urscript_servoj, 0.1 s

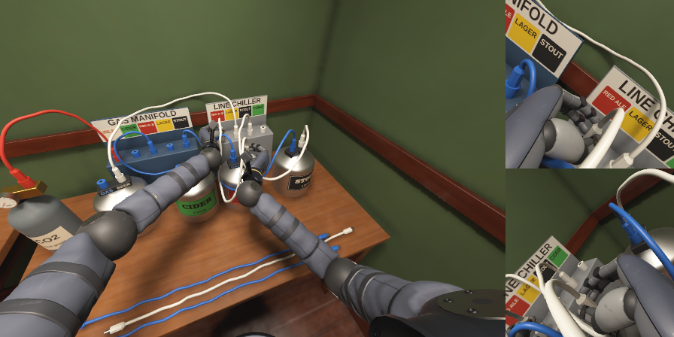R joints 24 11 -34 100 -47 -66 144, 668 -154 269, 95 25 -16, 26 -97 3, 11, tips 15 33 124, 23 59 126, 6 59 125, -10 43 56, -22 42 51. L joints 68 -2 -76 46 -18 -40 165, 810 -75 279, 70 -67 -26, -70 -71 -7, 9, tips 16 -36 124, 25 -61 125, 3 -59 125, -10 -43 56, -22 -42 51. Torso joints 705. Base. Camera 127 -21 683, 71 -20 -67, -27 -96 0
servoj([0.4276, 0.1951, -0.5862, 1.7376, -0.8236, -1.1518, 2.5176]) # right
rq_move(227) # right
set_thumb([0.015, 0.033, 0.124]) # right
set_index([0.023, 0.059, 0.126]) # right
set_middle([0.006, 0.059, 0.125]) # right
set_ring([-0.010, 0.043, 0.056]) # right
set_little([-0.022, 0.042, 0.051]) # right
servoj([1.1804, -0.0360, -1.3308, 0.8001, -0.3120, -0.7016, 2.8829]) # left
rq_move(230) # left
set_thumb([0.016, -0.036, 0.124]) # left
set_index([0.025, -0.061, 0.125]) # left
set_middle([0.003, -0.059, 0.125]) # left
set_ring([-0.010, -0.043, 0.056]) # left
set_little([-0.022, -0.042, 0.051]) # left
set_torso([0.705])
set_base([0.000, 0.000, 0.0000])

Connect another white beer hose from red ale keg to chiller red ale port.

servoj([0.4287, 0.1916, -0.5879, 1.7180, -0.8207, -1.1452, 2.5240]) # right
rq_move(254) # right
set_thumb([0.021, 0.078, 0.097]) # right
set_index([0.019, 0.033, 0.114]) # right
set_middle([0.005, 0.035, 0.112]) # right
set_little([-0.021, 0.041, 0.051]) # right
servoj([1.1812, -0.0543, -1.3383, 0.7633, -0.3110, -0.6842, 2.8948]) # left
rq_move(254) # left
set_thumb([0.021, -0.078, 0.098]) # left
set_index([0.020, -0.036, 0.114]) # left
set_middle([0.005, -0.036, 0.112]) # left
set_little([-0.021, -0.042, 0.051]) # left
set_torso([0.704])
set_base([0.000, 0.000, -0.0003])
